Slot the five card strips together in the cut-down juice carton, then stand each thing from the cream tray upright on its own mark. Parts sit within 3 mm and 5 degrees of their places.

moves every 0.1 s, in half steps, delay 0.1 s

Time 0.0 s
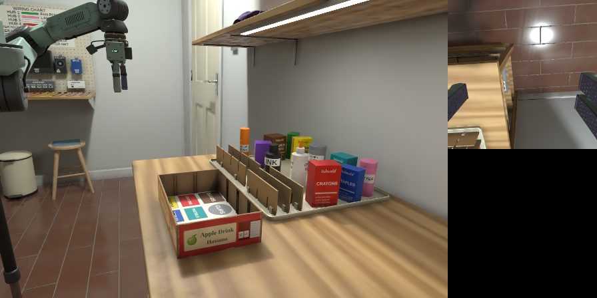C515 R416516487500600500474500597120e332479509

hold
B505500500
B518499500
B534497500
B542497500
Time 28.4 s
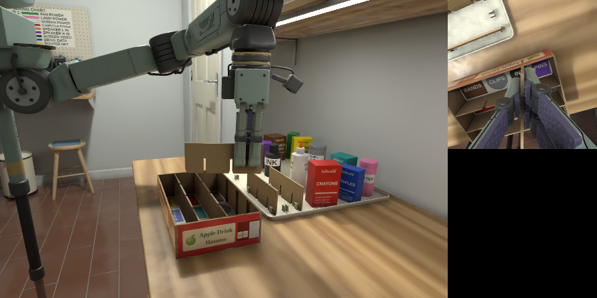C515 R510536370500600500502500400002e466488448

R480522483500466500500
R481536485499468501500
R488544489499480501500
R493542495
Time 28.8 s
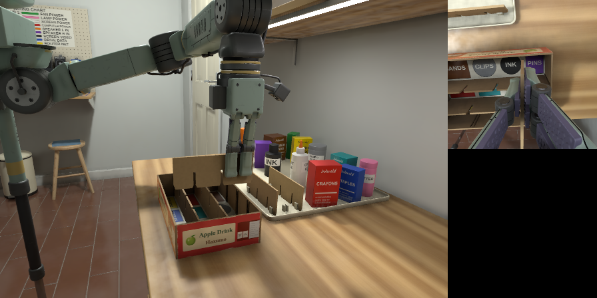C515 R505541366499600500530500405002e466490447

R497524500500498500500
hold
hold
hold
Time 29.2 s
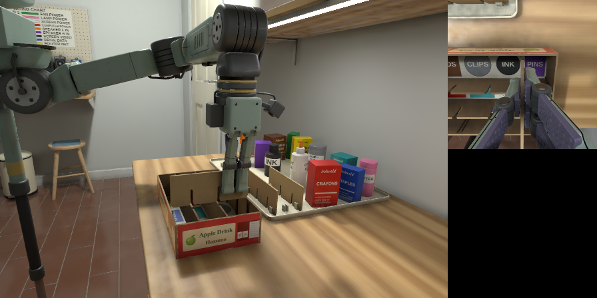C515 R505546366499600500532500405002e466491448

R503506500
R503514500500498500500
R501518499
R500520500
R500524500
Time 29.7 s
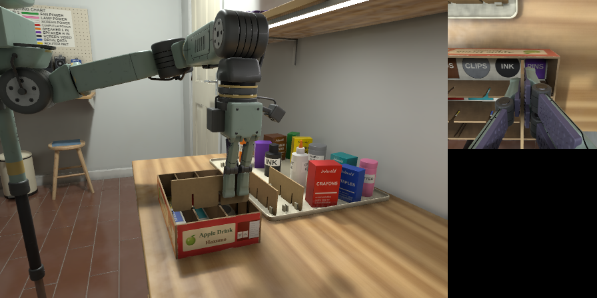C515 R505549366499600500533500405002e467492448

R500528500
R500530500
R500530500
R500530500
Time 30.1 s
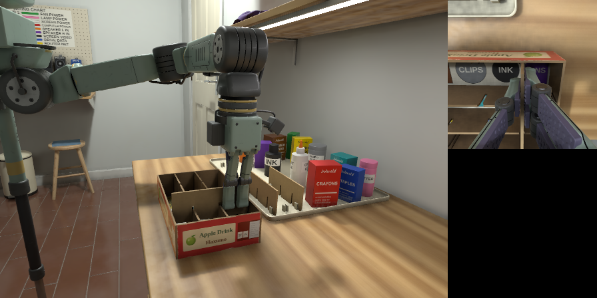C515 R505555366499600500532500405002e467495448

R500530500
R500524500
R500518500
hold
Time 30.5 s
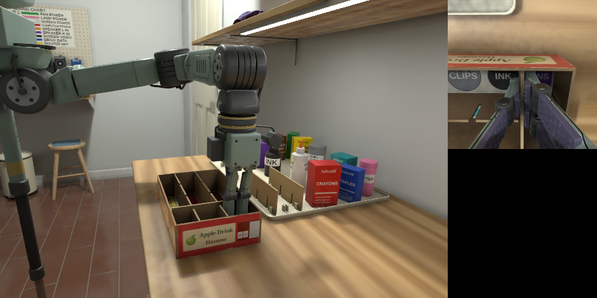C515 R505560366499600500532500405002e468498448

hold
R500502500500500500510
R500502500500500500507
hold
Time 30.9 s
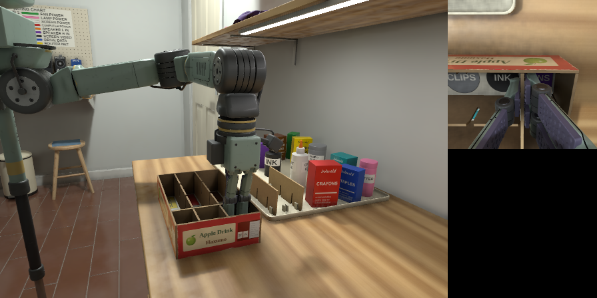C515 R505561366500600500532500405005e468498448

hold
R500494500
R500474500
R501450501
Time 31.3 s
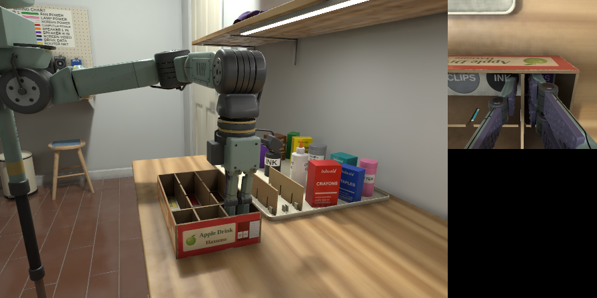C515 R505561366500600500532500405013e468498448

R502426506500506500500
R502418511500512500500
R507428520501522499500
R508452527501532499500e495488512
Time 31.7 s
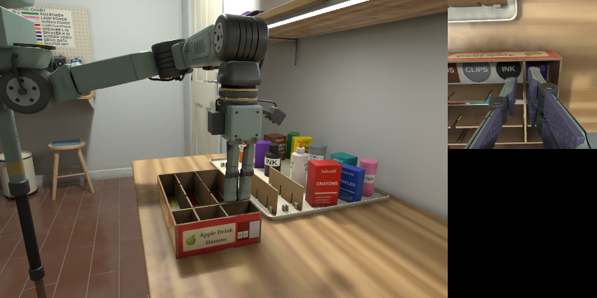C515 R506545368500600500527500404013e466489449

R511478530501536499500
R511496533500536500500
R511506533500538500500
R509508532501538499503
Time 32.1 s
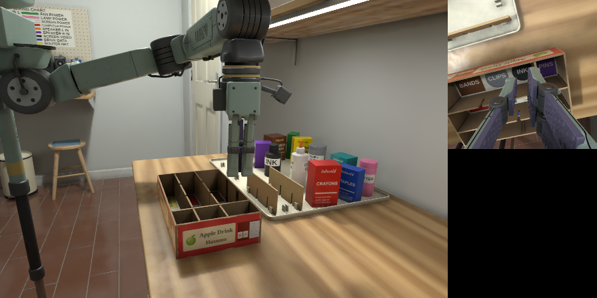C515 R508540375501600500500500400013e465490455

R511508530500536497500
R512508532499536499500
R511508533500536500500
R509508532501536499500
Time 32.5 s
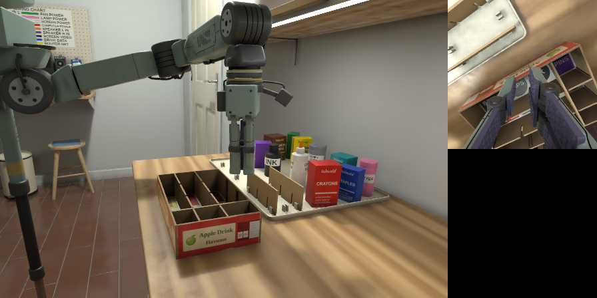C515 R510542381502600499472500404016e464492460

R509508532499536499500
R511508533499536499500
R512508532500538500500
R511508530500538500500
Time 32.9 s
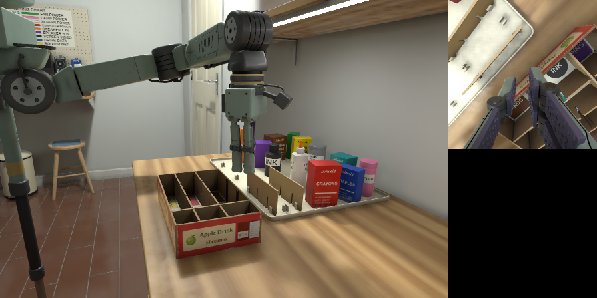C515 R512544388502600498450500413016e463494465

R509508532499536499500
R511508533499536499503
R511508533499538499503
R511508533499538499503
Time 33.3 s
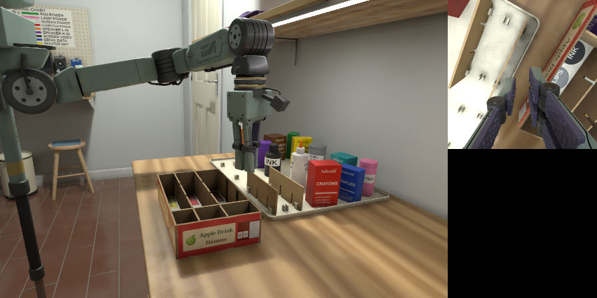C515 R514545394503600497428500430016e461496470

R509508532499536499500
R511508530500536500500
R511508530500536500500
R508506527499530499500
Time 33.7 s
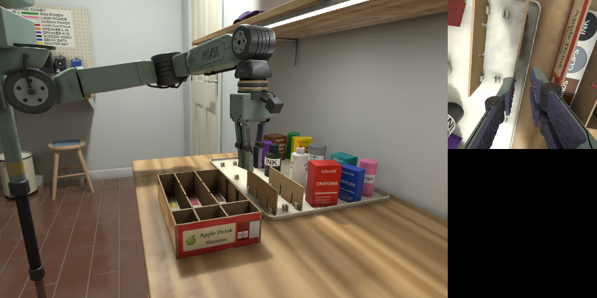C515 R517547402502600496410500456019e459499475

R505502517499518499500
hold
hold
hold
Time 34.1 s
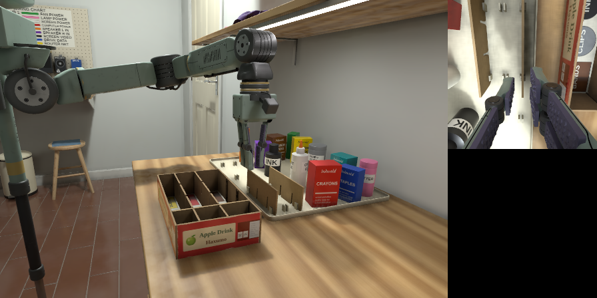C515 R518548405502600495406500467019e459500477

hold
R501516499
R500534497
R499544499501500501500
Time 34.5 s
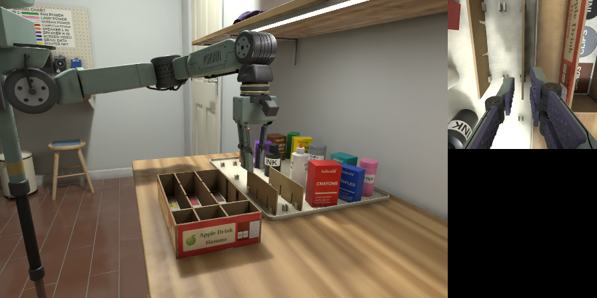C515 R518551405502600495406500467019e459502477

R500542500
R500534500
R500526500500500500481
R500514500
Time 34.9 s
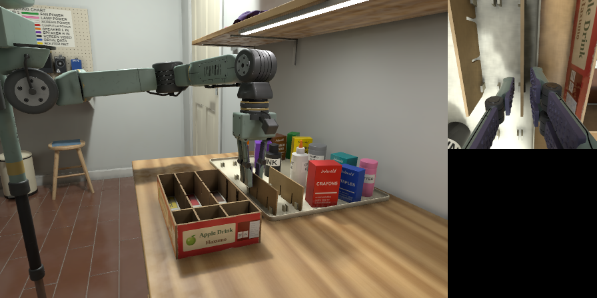C515 R518559405501600495406500467018e459505477

R500504500
R500500500
hold
hold
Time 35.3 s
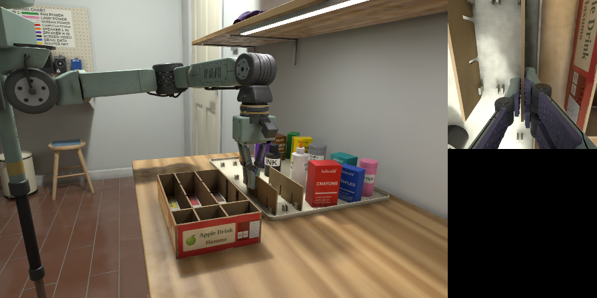C515 R518560405501600495406500467002e459506477

R500474500
R499448499500504500500
R495436491499516499500
R490438482500528500500
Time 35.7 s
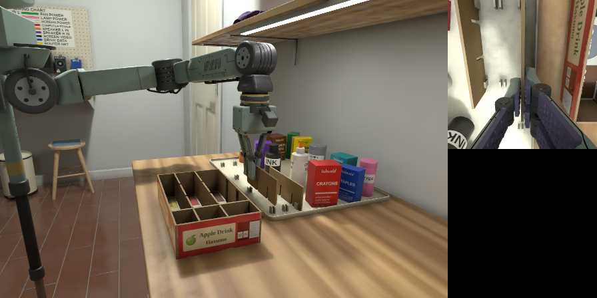C515 R517551404502600495404500471002e459501476

R487450479500534500500
R486468478500536500500e508492482
R486478478500538500500e508500485
R486482478501538501500
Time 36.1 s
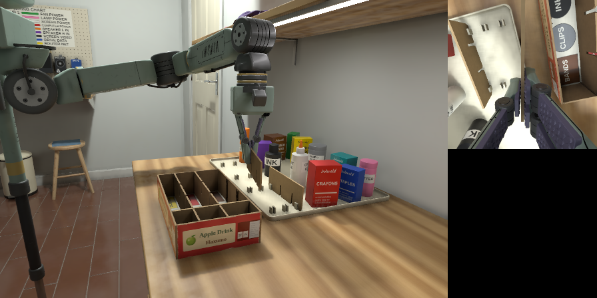C515 R514542400500600495400500498002e460499473

R486484478500538500500
R486486478500538500500
R486486478500538500500
R486486478500538500500
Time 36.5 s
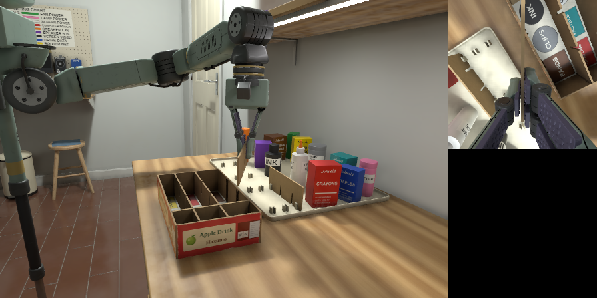C515 R511539395499600495403500526002e461497470

R486488478500538500500
R486488478500538500500e501470483
R486490478501538501500e500470484
R486488478500538500500
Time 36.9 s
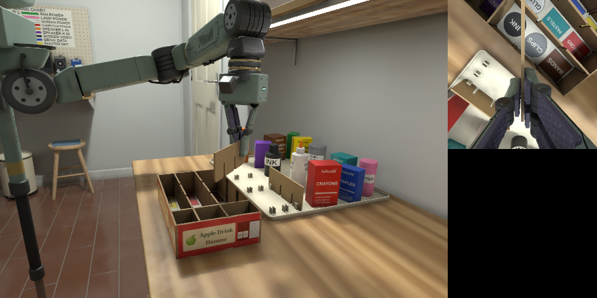C515 R508537390498600497415500553002e462493467

R487492479499538501500
R489494478500536500500
R487496477500538500500
R486496478500538500500
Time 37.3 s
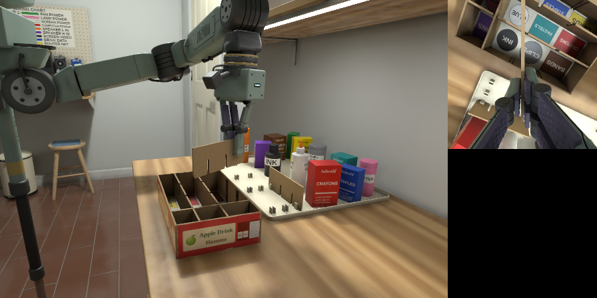C515 R506535385497600497433500575002e463493463

R486500478500538500500e502494487
R486508478500538500500e499480487
R487518479500536500500e501488489
R487530479500534500500
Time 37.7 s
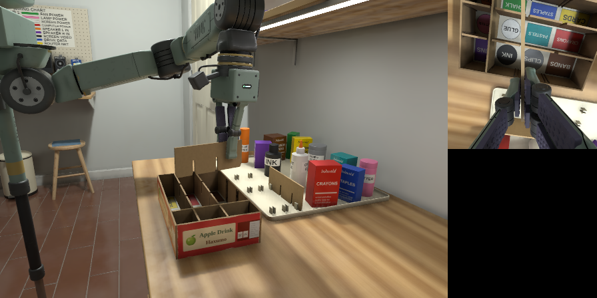C515 R503536381496600498454500589002e464491461

R491540487500524500500
R496542493
R499526499500502500500
R500510500500502500500
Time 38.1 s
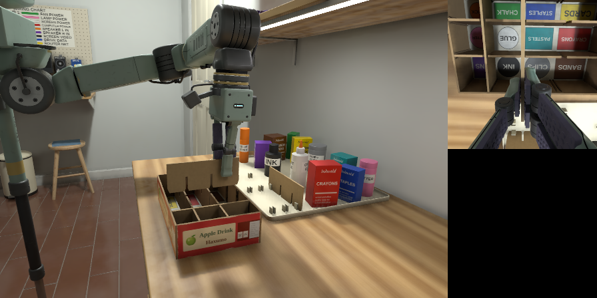C515 R501544378496600499467499594002e465495460

hold
hold
R500506500
R500512500
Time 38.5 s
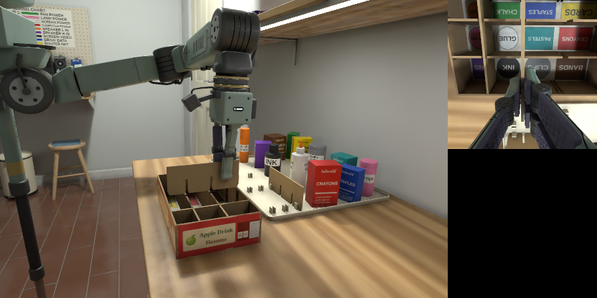C515 R501545378496600499468500595002e465495460

R500518500
R500520500
R500524500499500499500
R500528500
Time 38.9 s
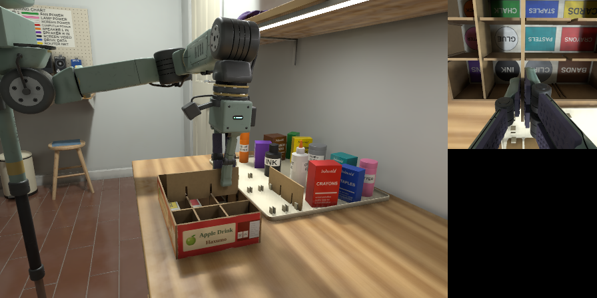C515 R501549378496600499468500595002e465497460

R500530500
R500532500
R500532500
R500530500
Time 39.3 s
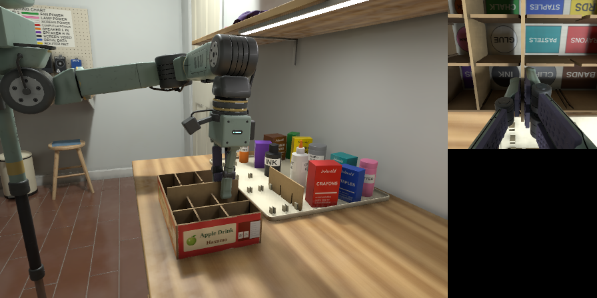C515 R501556378496600499468500595002e465500461

R500522500
R500516500
R500508500
hold
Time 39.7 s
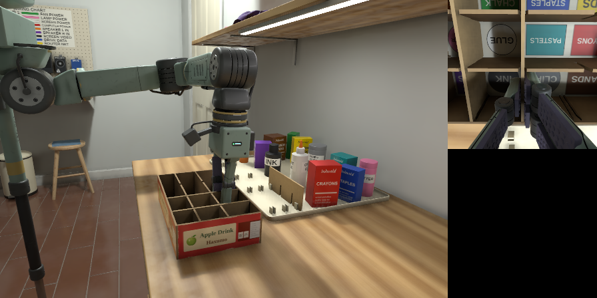C515 R501560378496600498468500595002e465503461

hold
R500502500500500500510
R500502500500500500507
hold
hold
